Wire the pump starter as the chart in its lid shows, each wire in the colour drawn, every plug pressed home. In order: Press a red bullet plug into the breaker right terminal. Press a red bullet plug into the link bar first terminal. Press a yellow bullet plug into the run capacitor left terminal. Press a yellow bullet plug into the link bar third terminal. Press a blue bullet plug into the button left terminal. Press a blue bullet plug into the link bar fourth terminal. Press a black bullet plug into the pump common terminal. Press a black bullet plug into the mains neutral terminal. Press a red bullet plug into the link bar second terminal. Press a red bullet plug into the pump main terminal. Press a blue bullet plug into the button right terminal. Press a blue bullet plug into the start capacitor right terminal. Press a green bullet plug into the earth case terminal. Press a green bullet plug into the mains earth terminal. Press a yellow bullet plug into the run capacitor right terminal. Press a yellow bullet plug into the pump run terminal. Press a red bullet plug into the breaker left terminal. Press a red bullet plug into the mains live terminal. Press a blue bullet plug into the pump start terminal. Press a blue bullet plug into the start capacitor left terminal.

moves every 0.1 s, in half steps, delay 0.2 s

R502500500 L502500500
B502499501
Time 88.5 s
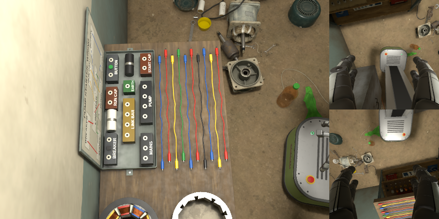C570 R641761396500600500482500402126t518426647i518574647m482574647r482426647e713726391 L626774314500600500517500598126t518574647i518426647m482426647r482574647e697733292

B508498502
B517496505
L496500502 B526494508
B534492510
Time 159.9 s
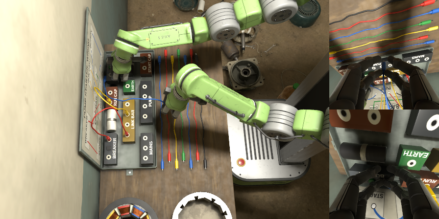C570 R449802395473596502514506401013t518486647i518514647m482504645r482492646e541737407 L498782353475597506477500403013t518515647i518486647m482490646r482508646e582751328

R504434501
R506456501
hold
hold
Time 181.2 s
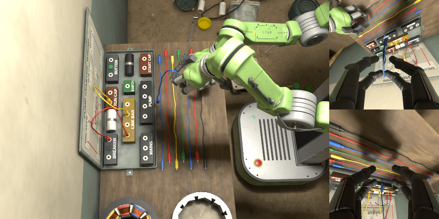C570 R522795383458587474552500415035t518474647i518525647m482526647r482475647e621762416 L507726356456587524452500412022t518519647i518481647m482492644r482508644e587727329

hold
hold
hold
hold
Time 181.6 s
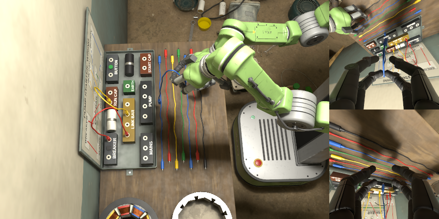C570 R522795383458587474552500415035t518474647i518525647m482526647r482475647e621762416 L507726356456587524452500412022t518519647i518481647m482492644r482508644e587727329

hold
hold
hold
hold
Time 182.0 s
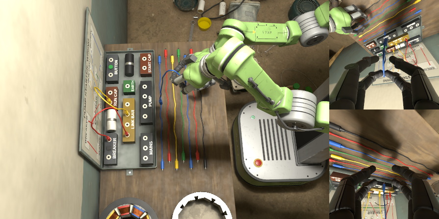C570 R522795383458587474552500415035t518474647i518525647m482526647r482475647e621762416 L507726356456587524452500412022t518519647i518481647m482492644r482508644e587727329

hold
hold
hold
hold
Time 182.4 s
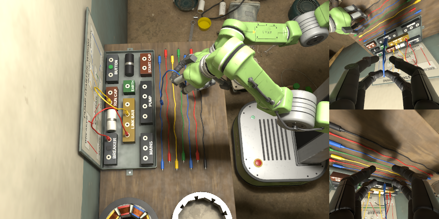C570 R522795383458587474552500415035t518474647i518525647m482526647r482475647e621762416 L507726356456587524452500412022t518519647i518481647m482492644r482508644e587727329

hold
hold
hold
hold
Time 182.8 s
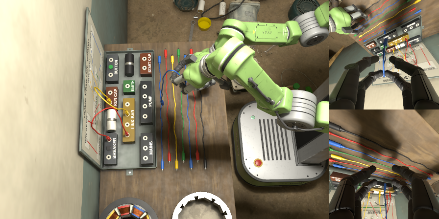C570 R522795383458587474552500415035t518474647i518525647m482526647r482475647e621762416 L507726356456587524452500412022t518519647i518481647m482492644r482508644e587727329

hold
hold
hold
R486500489t500505500i500496500m500496500r500505500
R468500479t500506500i500495500m500495500r500506500
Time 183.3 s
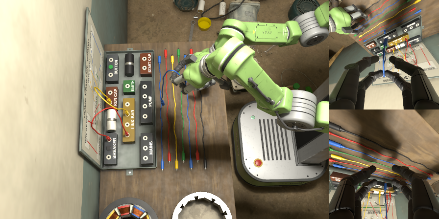C570 R522795382458587474552500415035t518474647i518525647m482526647r482475647e621762416 L507726356456587524452500412022t518519647i518481647m482492644r482508644e587727329

R459498473t500506500i500495500m500495500r500506500
R461498473t500505500i500495500m500495500r500505500
R461500473i500495500m500495500
R463500474t500509497i500488496m500488496r500513495
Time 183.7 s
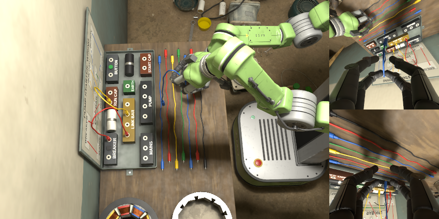C570 R513795377458587474552500415021t518482647i518519647m482519647r482482647e613761413 L506726356456587524452500412022t518519647i518481647m482492644r482508644e587727329

R463498474t500501500i500498500m500498500r500501500
R463498474
R461500473r500495502
R464500476
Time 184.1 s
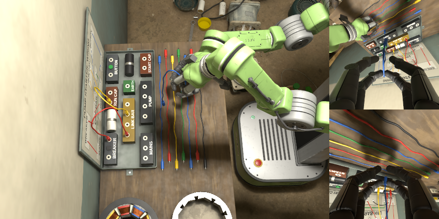C570 R506795372458587474552500415014t518485646i518515646m482515646r482486646e604759410 L507726356456587524452500412022t518519647i518481647m482492644r482508644e587727329

R477498485500500502500
hold
hold
hold
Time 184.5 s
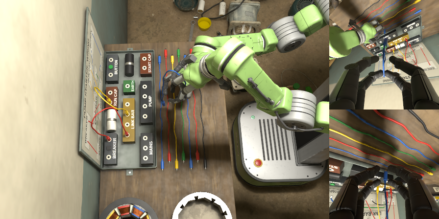C570 R500796369458587474552500415016t518484647i518516647m482516646r482484647e599758408 L506726355456587524452500412022t518519647i518481647m482492644r482508644e587727329

hold
hold
hold
R500498502
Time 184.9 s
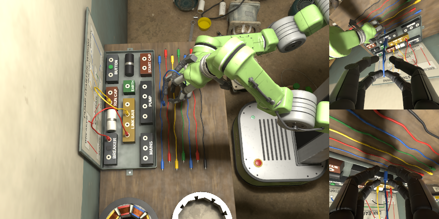C570 R500795369457587474552500415016t518484647i518516647m482516646r482484647e599758408 L507726356456587524452500412022t518519647i518481647m482492644r482508644e587727329

R500498502
hold
hold
R493504492
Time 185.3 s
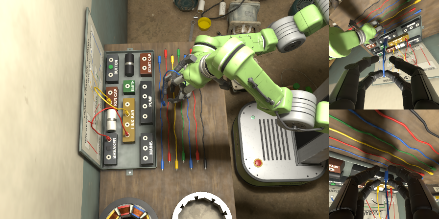C570 R500795369457587474552500415017t518484647i518516647m482516646r482484647e599758408 L507726356456587524452500412022t518519647i518481647m482492644r482508644e587727329

R486508487
R485510485
R486508487
R488506489
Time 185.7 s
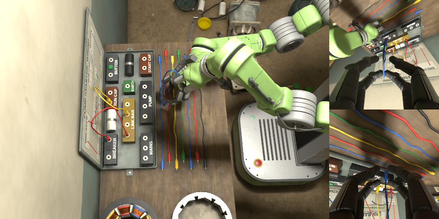C570 R498797367457587474552500415017t518484647i518516647m482516646r482484647e596757407 L507726356456587524452500412022t518519647i518481647m482492644r482508644e587727329

R489502492
R495502495
hold
hold
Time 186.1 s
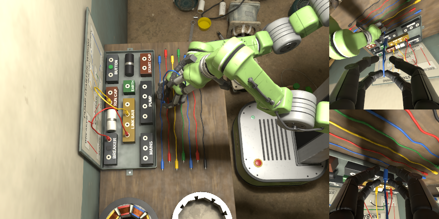C570 R495798365457587474552500415017t518484647i518516647m482516646r482484647e594756406 L507726356456587524452500412022t518519647i518481647m482492644r482508644e587727329

hold
R504496501
R506496501
R506496501
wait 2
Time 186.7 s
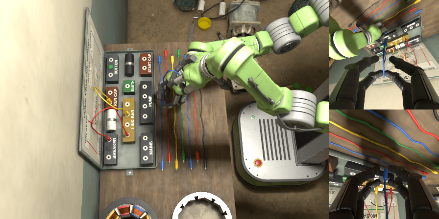C570 R495798365457587474552500415017t518484647i518516647m482516646r482484647e595757406 L507726356456587524452500412022t518519647i518481647m482492644r482508644e587727329

hold
Rm500486497r500514496
hold
Rm500489497
Rm500491496r500509497
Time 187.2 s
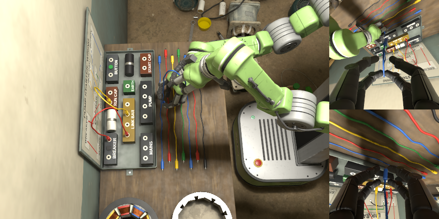C570 R496798365457587474552500415017t518484647i518516647m482510645r482490645e595757406 L507726355456587524452500412022t518519647i518481647m482492644r482508644e587727329

Rm500486493r500514494
Rm500481490r500519491
Rm500478488r500521489
Rm500478487r500522488
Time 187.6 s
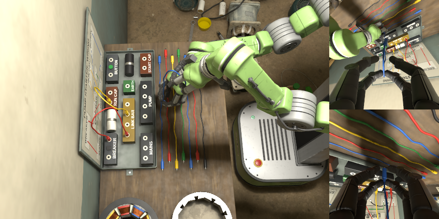C570 R496798365457587474552500415017t518484647i518516647m482508645r482493645e595757406 L507726356456587524452500412022t518519647i518481647m482492644r482508644e587727329

Rm500478487r500522487
hold
hold
Rm500498500r500501500
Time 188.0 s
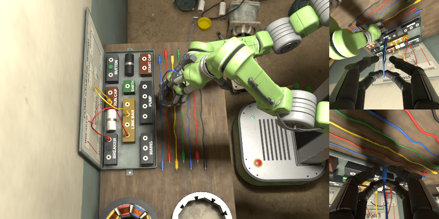C570 R496798365457587474552500415017t518484647i518516647m482504643r482496643e595757406 L507726356456587524452500412022t518519647i518481647m482492644r482508644e587727329

Rm500498500
Rr500503499
hold
hold
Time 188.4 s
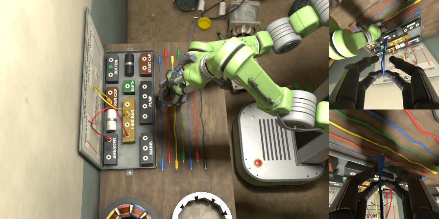C570 R496798365457587474552500415017t518484647i518516647m482506644r482493645e595757406 L507726356456587524452500412022t518519647i518481647m482492644r482508644e587727329

hold
hold
hold
hold
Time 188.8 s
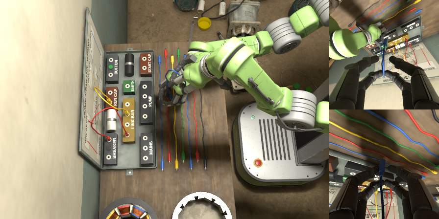C570 R496798365457587474552500415017t518484647i518516647m482506644r482493645e595757406 L507726356456587524452500412022t518519647i518481647m482492644r482508644e587727329

hold
hold
hold
hold
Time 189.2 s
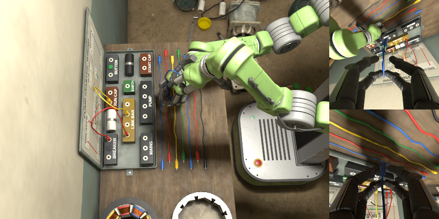C570 R496798365457587474552500415017t518484647i518516647m482506644r482493645e595757406 L507726356456587524452500412022t518519647i518481647m482492644r482508644e587727329

hold
hold
hold
hold
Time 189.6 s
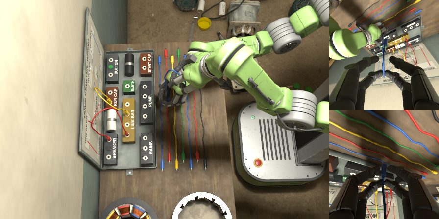C570 R496798365457587474552500415017t518484647i518516647m482506644r482493645e595757406 L507726356456587524452500412022t518519647i518481647m482492644r482508644e587727329

hold
hold
hold
hold
